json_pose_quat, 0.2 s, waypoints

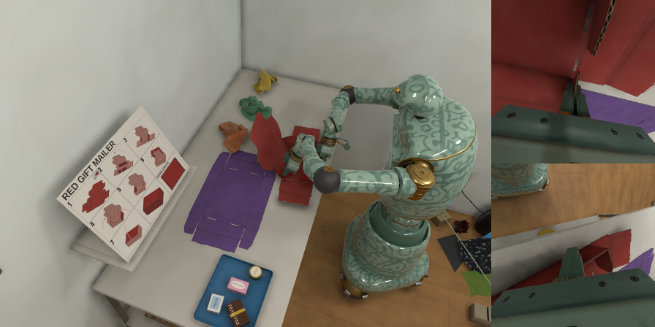R 422 30 47, 3 47 -88, -2 88 47, 0. L 576 101 51, 33 2 -95, -5 100 0, 2. Base. Camera 430 1175 1296, 20 -64 -74, -96 -29 0
{"right": {"position": [0.422, 0.030, 0.047], "rotation": [0.014, -0.005, 0.970, 0.243], "gripper": 0.000}, "left": {"position": [0.576, 0.101, 0.051], "rotation": [0.165, -0.024, 0.986, 0.004], "gripper": 0.002}, "base": [0.000, 0.000, 0.000]}

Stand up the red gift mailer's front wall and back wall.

{"right": {"position": [0.436, 0.034, 0.040], "rotation": [-0.007, -0.011, 0.970, 0.243]}, "left": {"position": [0.564, 0.100, 0.047], "rotation": [0.237, -0.019, 0.971, 0.004], "gripper": 0.000}}
